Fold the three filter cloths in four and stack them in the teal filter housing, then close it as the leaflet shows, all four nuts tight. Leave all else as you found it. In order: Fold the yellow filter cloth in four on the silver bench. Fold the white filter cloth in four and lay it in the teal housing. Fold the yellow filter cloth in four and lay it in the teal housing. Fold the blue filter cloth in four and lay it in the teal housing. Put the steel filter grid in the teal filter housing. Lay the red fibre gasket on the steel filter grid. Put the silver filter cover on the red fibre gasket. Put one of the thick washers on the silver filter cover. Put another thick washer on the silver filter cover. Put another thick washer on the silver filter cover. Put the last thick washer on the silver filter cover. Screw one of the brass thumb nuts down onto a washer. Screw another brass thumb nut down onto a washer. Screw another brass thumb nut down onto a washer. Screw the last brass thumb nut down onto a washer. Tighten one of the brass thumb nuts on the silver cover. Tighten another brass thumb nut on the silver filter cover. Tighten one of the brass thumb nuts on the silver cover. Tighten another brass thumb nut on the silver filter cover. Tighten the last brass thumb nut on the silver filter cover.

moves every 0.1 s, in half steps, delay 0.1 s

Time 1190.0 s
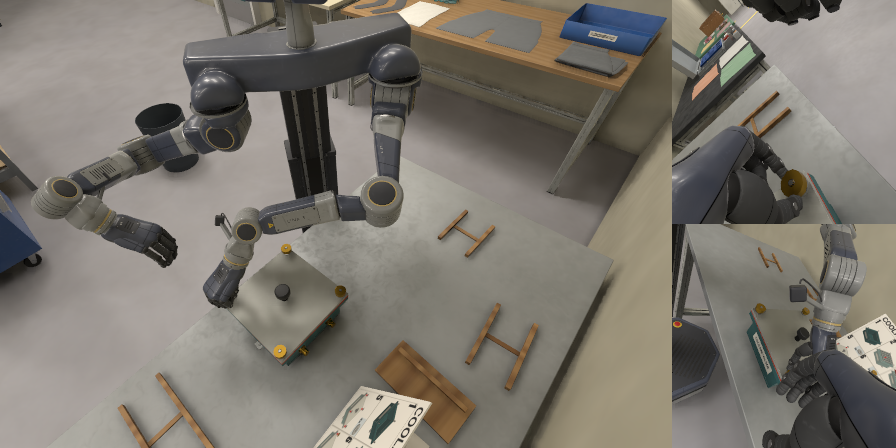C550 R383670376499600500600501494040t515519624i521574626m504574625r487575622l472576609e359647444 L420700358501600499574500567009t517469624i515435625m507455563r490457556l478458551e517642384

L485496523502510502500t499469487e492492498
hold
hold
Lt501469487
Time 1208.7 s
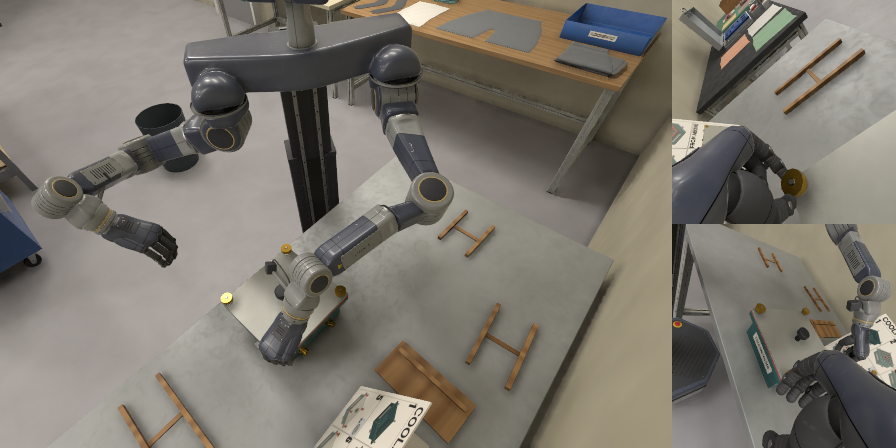C550 R383670376499600500600501494040t515519624i521574626m504574625r487575622l472576609e359647445 L458700323502600499568500573006t512466623i515436626m506455563r490457556l478458551e542639383

L475496527502516502500
L475496527502512502500
hold
hold
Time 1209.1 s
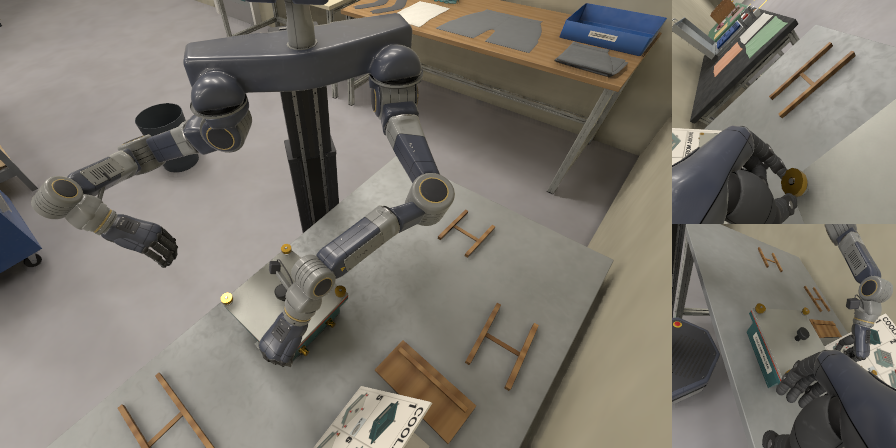C550 R383670376499600500600501494040t515519624i521574626m504574625r487575622l472576609e359647445 L458700323502600499572500569006t512466623i515435626m506455563r490457556l478458551e542640383

L475498529502512504500
L473498529502516504500
L473496531504516502500
L473496531504516502500
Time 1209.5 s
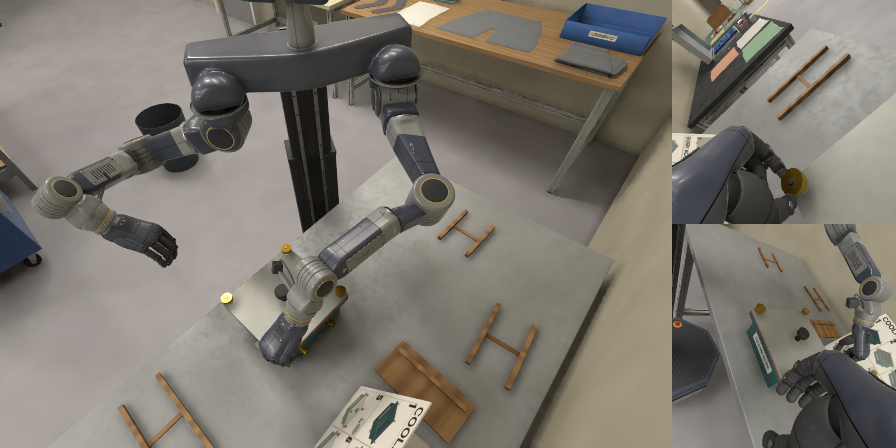C550 R383670376499600500600501494040t515519624i521574626m504574625r487575622l472576609e359647445 L458700323501600498575500566006t512466623i515435626m506455563r490457556l478458551e543640383

L473498533502518504500
L473498533502518504500
L473496535504518502500
L471496535504516502500
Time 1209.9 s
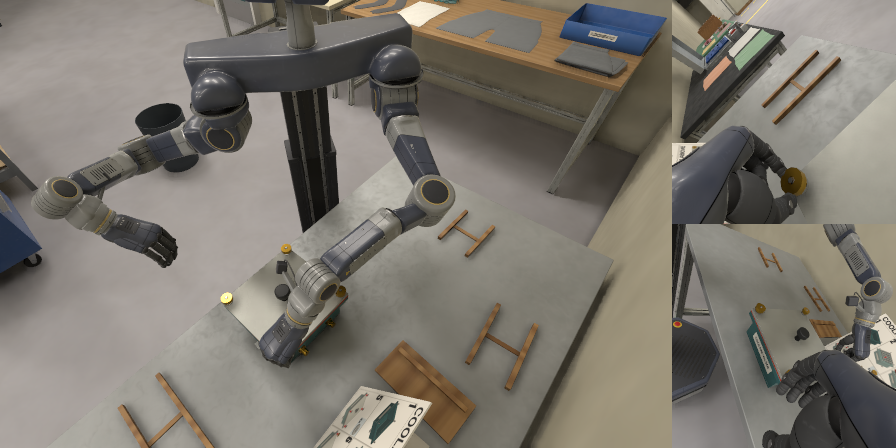C550 R383670376499600500600501494040t515519624i521574626m504574625r487575622l472576609e359647445 L458700323501600498580500560006t512465623i515434626m506455563r490457556l478458551e543641384

hold
L471496535504510502500
hold
hold
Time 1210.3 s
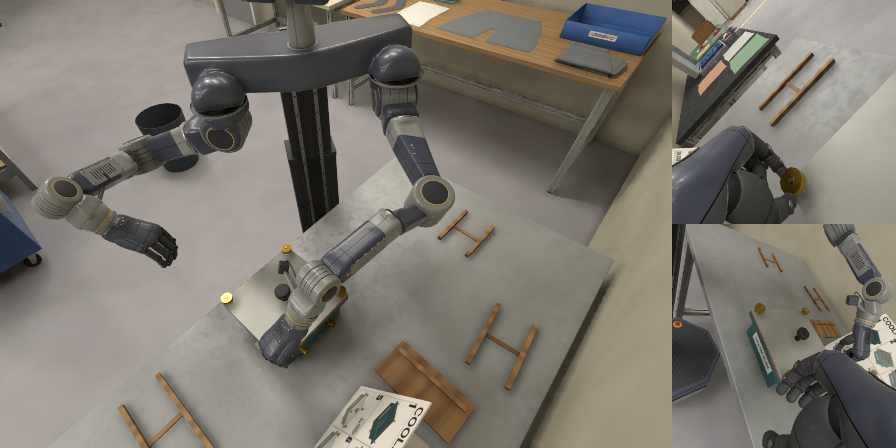C550 R383670376499600500600501494040t515519624i521574626m504574625r487575622l472576609e359647445 L458700323501600498582500558006t512465623i515434626m506455563r490457556l478458551e542641384

L473498535504512502500
L473498535504516502500e488500498
L473496537504518504500
L473496537504518502500
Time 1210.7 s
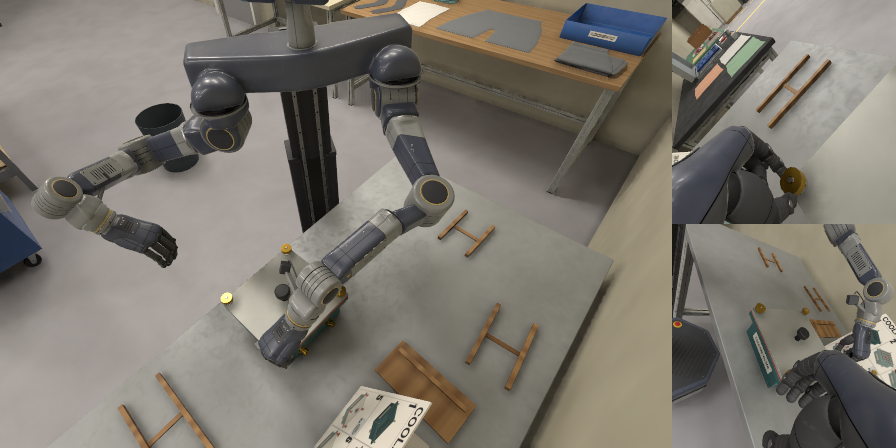C550 R383670376499600500600501494040t515519624i521574626m504574625r487575622l472576609e359647445 L458700323501600498584500554006t512465623i515433626m506455563r490457556l478458551e542641383

L474498539504518502500
L474496539504520502500
L474496539504520502500
L474498541504518502500
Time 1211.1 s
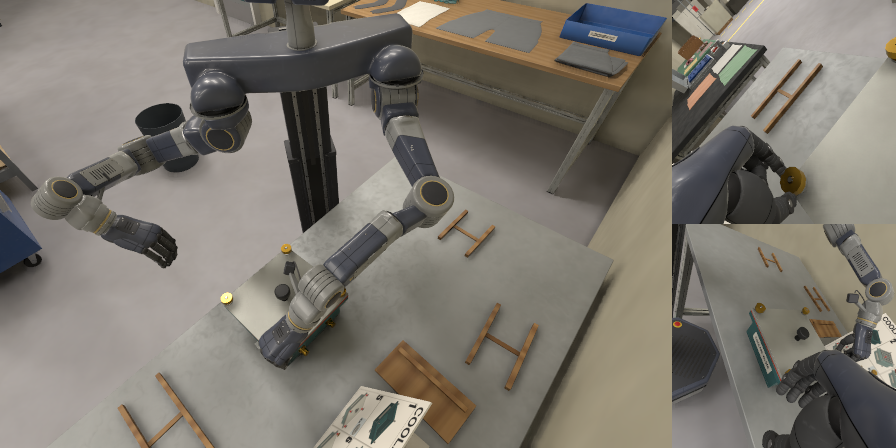C550 R383670376499600500600501494040t515519624i521574626m504574625r487575622l472576609e359647445 L458700322501600498588500548003t511462622i515433626m506455563r490457556l478458551e542642384

Lt512473484
hold
hold
L478496539506510502500t512481490i508539481
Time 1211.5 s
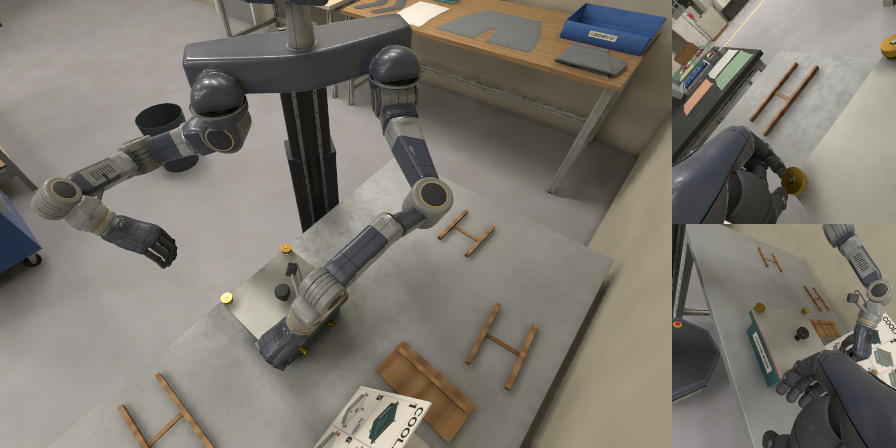C550 R382670375499600500600501494040t515519624i521574626m504574625r487575622l472576609e359647445 L458700322501600497589500545000t506456619i515435625m506455563r490457556l478458551e542642384

L481496533t511486494i507534486
L487496527t510489496i505530488
L491498522t510491497i505526490
L495498518t509492497i504524491
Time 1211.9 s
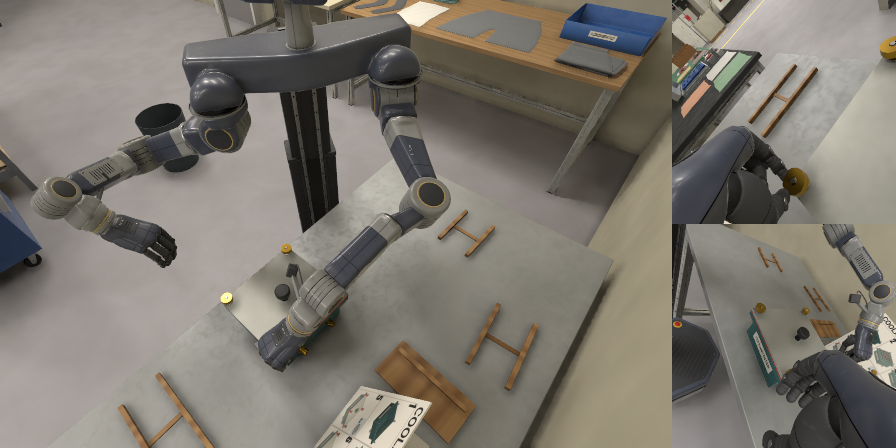C550 R382670376499600500600501494040t515519624i521574626m504574625r487575622l472576609e359647445 L458700321500600499590500543000t508459620i516437626m506455563r490457556l478458551e541642384

L497498516t508493497i502522491
L497498516t506493498i501521492
Li503519493
Lt506493498i503518493
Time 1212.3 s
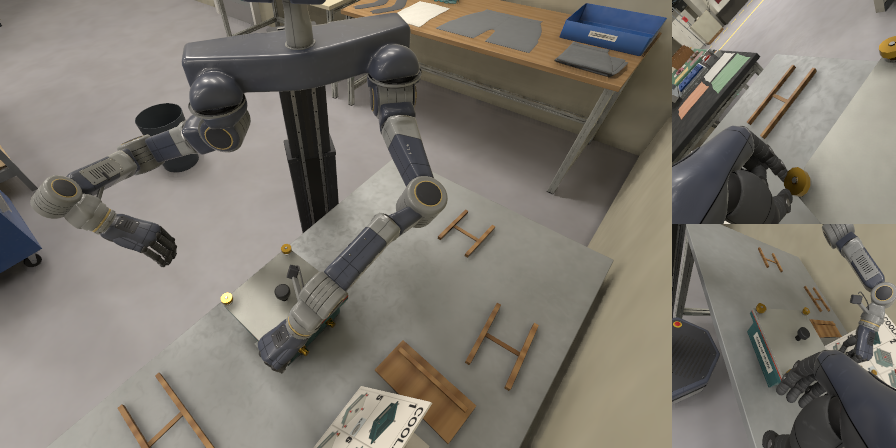C550 R382670376499600500600501494040t515519624i521574626m504574625r487575622l472576609e359647445 L458700321500600499591500542000t510460621i515438625m506455563r490457556l478458551e539643384

Li503518494
L502498506500500500500t506494498
hold
Lt505491498i503518494
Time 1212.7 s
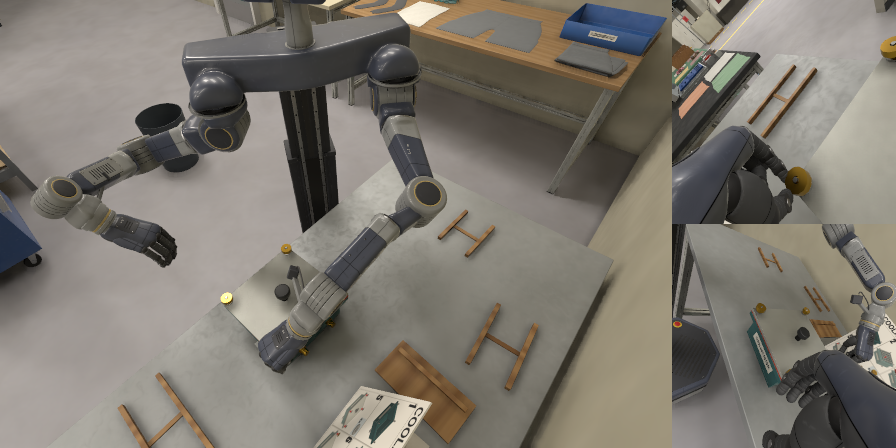C550 R382670376499600500600501494040t515519624i521574626m504574625r487575622l472576609e359647445 L458699321500600499591500542000t511460621i515439625m506455563r490457556l478458551e539643384

Li503518494
L502498504500500500500
Lt503491497
Lt502490497i503518494
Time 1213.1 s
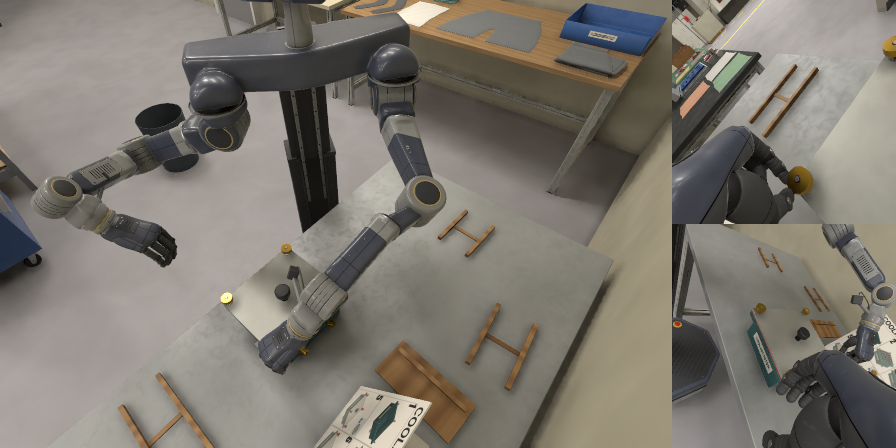C550 R382670376499600500600501494040t515519624i521574626m504574625r487575622l472576609e359647444 L458699320500600499590501543000t512459621i516441625m506455563r490457556l478458551e539643383

hold
Lt505493498i503518493
Lt505496499i503518493
Lt505496499
Lt505497499i503517494
Lt504507502i501506497m500501503r500501502l500501501
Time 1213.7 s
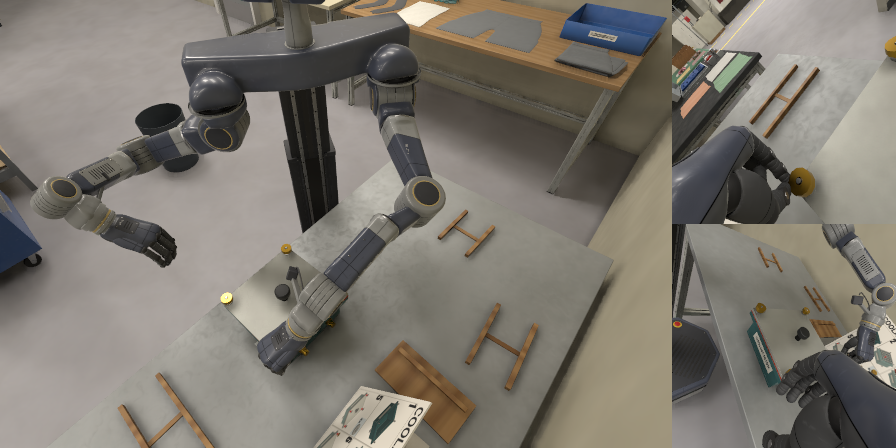C550 R382670376499600500600501494040t515519624i521574626m504574625r487575622l472576609e359647444 L458699320500600499590501543000t512453620i516443625m506455563r490457556l478458551e539643383

Lt504521504i500490500m500501504r500501503l501501503
Lt503528504i499481500m500500507r500501506l501502507
Lt504528504i499480501m500500505r500501505l501502507
Lt501514501i499488500
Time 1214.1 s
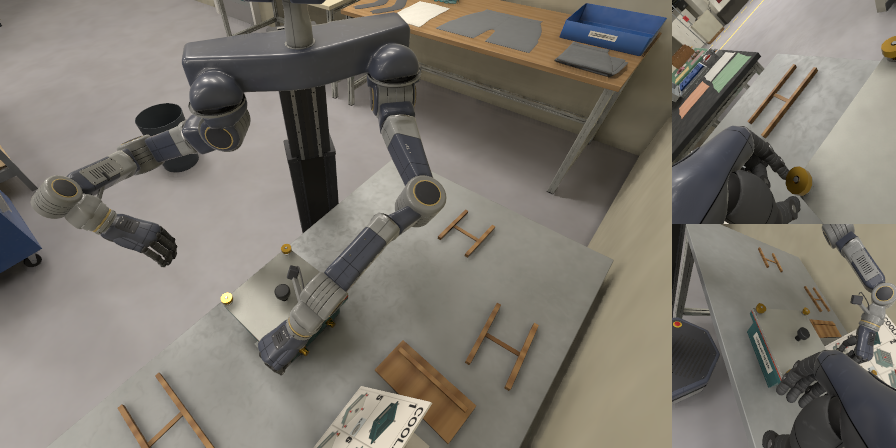C550 R382670376499600500600501494040t515519624i521574626m504574625r487575622l472576609e359647444 L458699321500600499591500542010t514470623i516434625m506456567r490458560l478460554e539643383

Lt500505500i500497500m500501505r500500502
Lt500499500r500500502
Lt500499500i500501500r500500502
hold
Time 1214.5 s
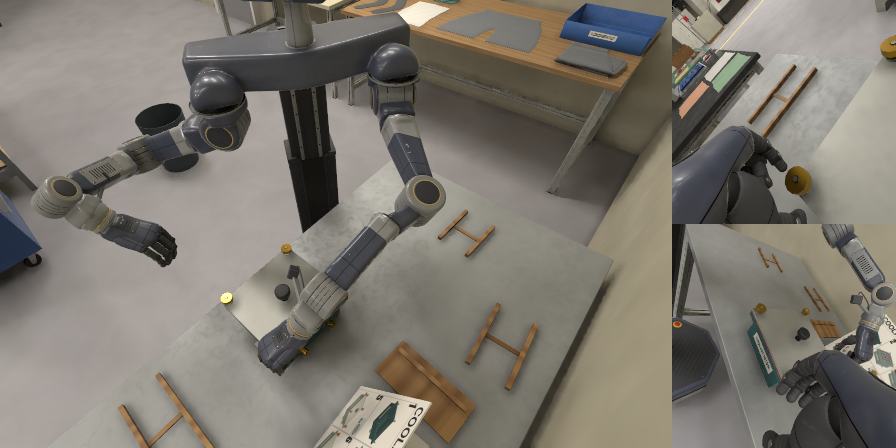C550 R382670376499600500600501494040t515519624i521574626m504574625r487575622l472576609e359647444 L458700321500600499591500542028t515483624i515423625m506457574r490459564l479461559e539643384

Lr500501501
hold
Lr500501501
hold
L500498504500496500500
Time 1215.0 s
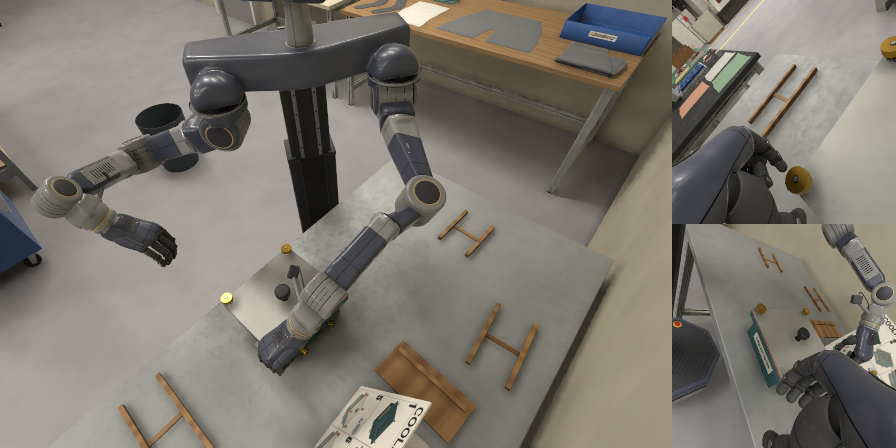C550 R382670376499600500600501494040t515519624i521574626m504574625r487575622l472576609e359647444 L458699321500600499591500542028t515483624i515424625m506457574r490460565l479461559e539643383

L500500512502484500500
L499500518502472500500
L499498514500468502500
L500498508498466500500
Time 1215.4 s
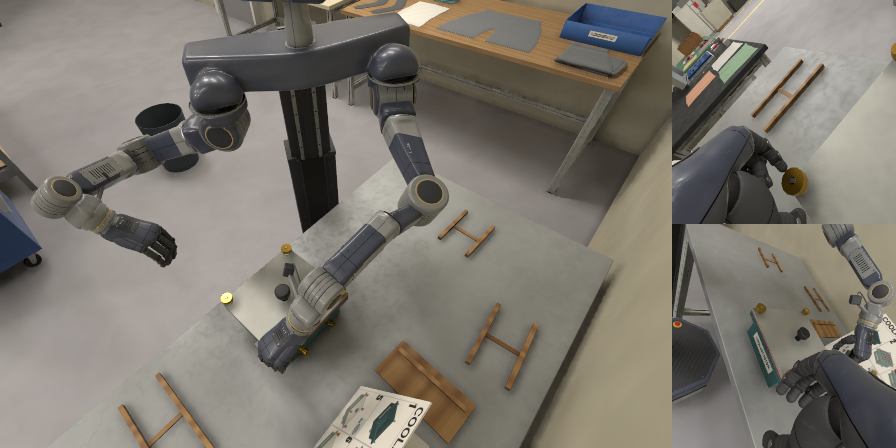C550 R382670376499600500600501494040t515519624i521574626m504574625r487575622l472576609e359647444 L458700322500600500585500552028t515483624i515424625m506457574r490460566l479461559e541642384

L502498504500464500500
L500498504500464500500e500484496
L500498504500464500500
L500498506500464500500
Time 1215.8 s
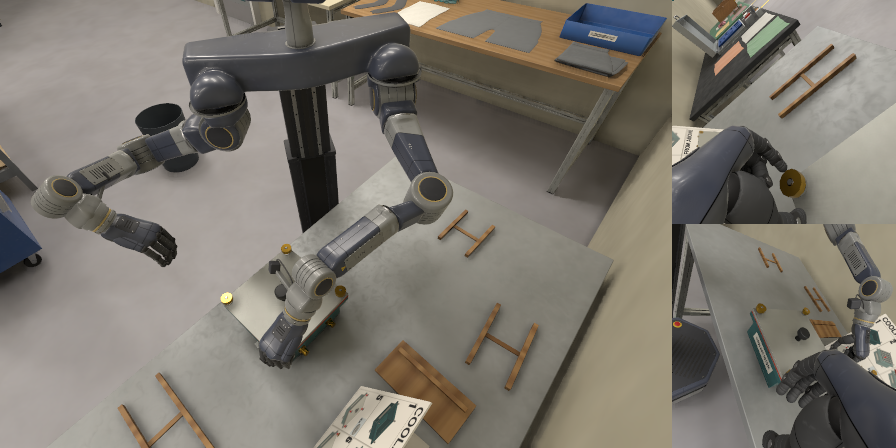C550 R382670376499600500600501494040t515519624i521574626m504574625r487575622l472576609e359647444 L458700323500600500569500573028t515483624i515424625m506457574r490460566l479461559e542640383

L500498506500464500500
L500498504500464500500
L502498504500464500500e480492495
L502498504500464500500
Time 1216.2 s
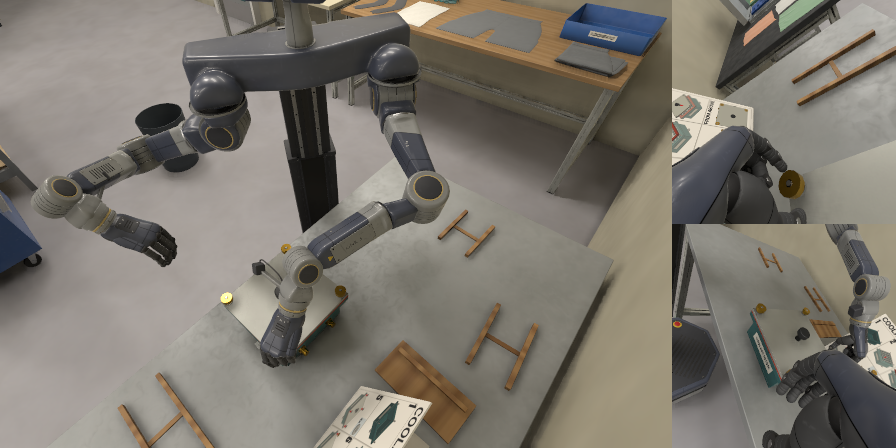C550 R382670376499600500600501494040t515519624i521574626m504574625r487575622l472576609e359647444 L457700324500600500546500589028t515483624i515424625m506457574r490460566l479461559e540639382

L500498504500466500500
L500500504500470500500
L500500504500482500500
hold
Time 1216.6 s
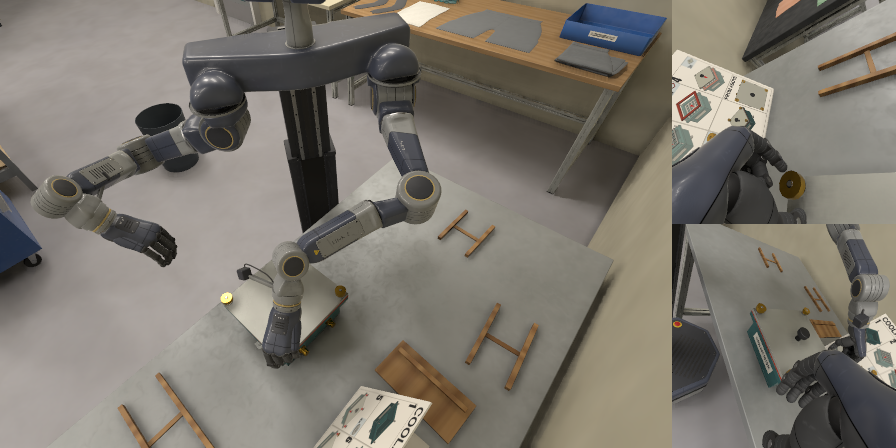C550 R382670376499600500600501494040t515519624i521574626m504574625r487575622l472576609e359647444 L457699324500600500525500597028t515483624i515424625m506457574r490460566l479461559e536638382

L502498502
hold
Lt500495500i500505500
hold
Li500505500
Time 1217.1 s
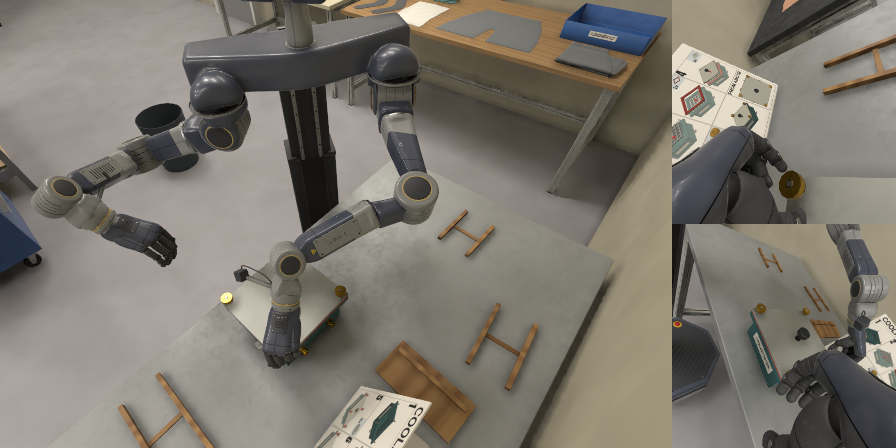C550 R382670376499600500600501494040t515519624i521574626m504574625r487575622l472576609e359647444 L457700324500600500520500598026t515482624i515425625m506457574r490460566l479461559e535638382

Lt500496500i500505500
Lt500496500i500505500
Lt500496500i500505500
Lt500496500i500501500
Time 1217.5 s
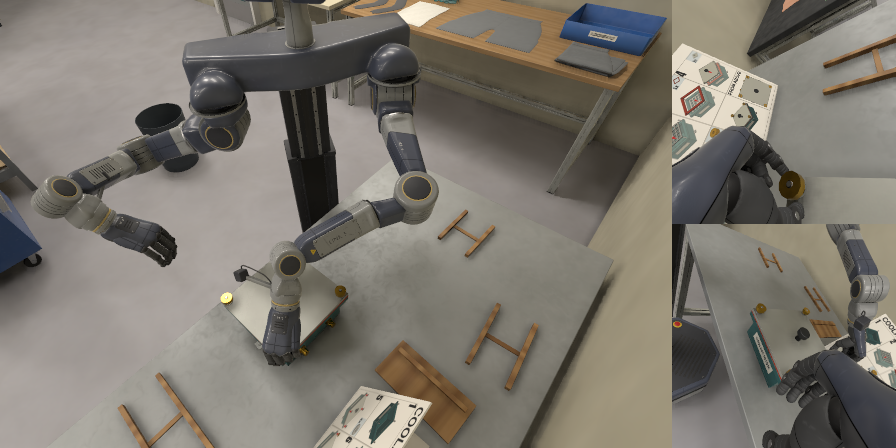C550 R382670376499600500600501494040t515519624i521574626m504574625r487575622l472576609e359647444 L457700324500600500520500598018t515476624i515431626m506457574r490460566l479461559e535638382

Lt500496500
Lt500496500
Lt500496500
Lt500494498i501508498m500500499
Lt501487496i502516496m500500497r500500497l500499498
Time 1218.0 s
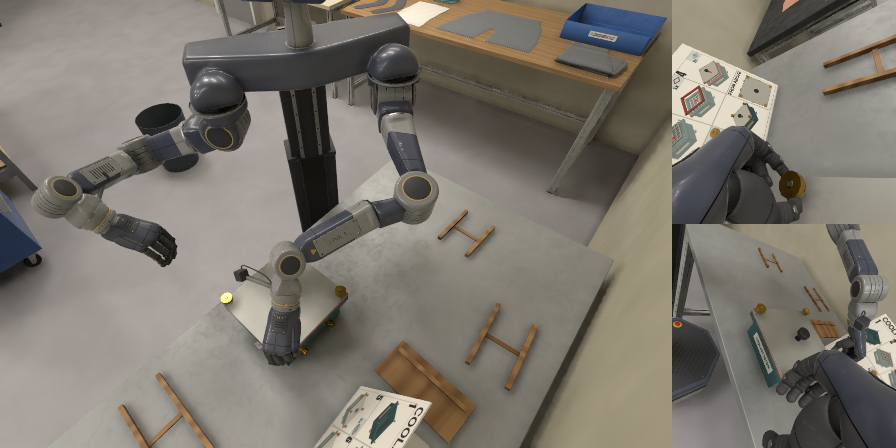C550 R382670376499600500600501494040t515519624i521574626m504574625r487575622l472576609e359647444 L457699324500600500520500598012t515471625i515431626m506457574r490460566l479461559e535638382

Lt501486495i502518495l501500497
Lm500500497r500500497l501499497
Lt501486496i502515496m500500497r500500497l501499498
Lm500500497l501500498
Lm500500497r500500497l500500498
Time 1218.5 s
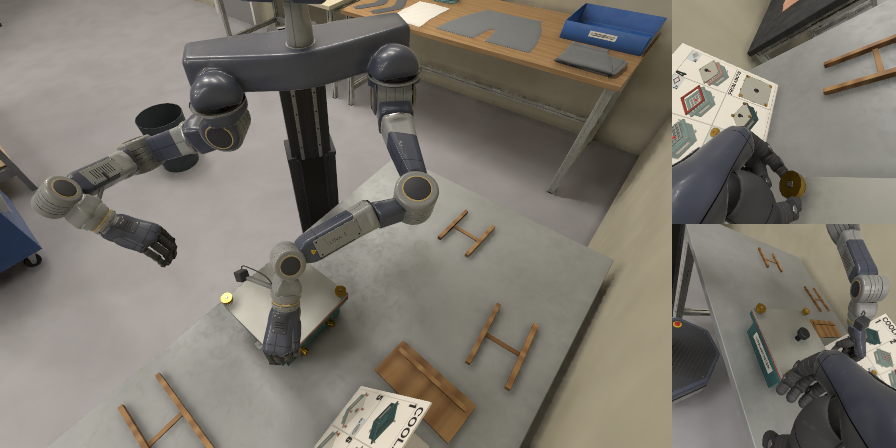C550 R382670376499600500600501494040t515519624i521574626m504574625r487575622l472576609e359647444 L457700324500600500520500598010t515470624i515433625m507457570r490460562l479460556e535638382

hold
Lm500500497r500499497l500500498
hold
Lm500500497r500499498l500499498
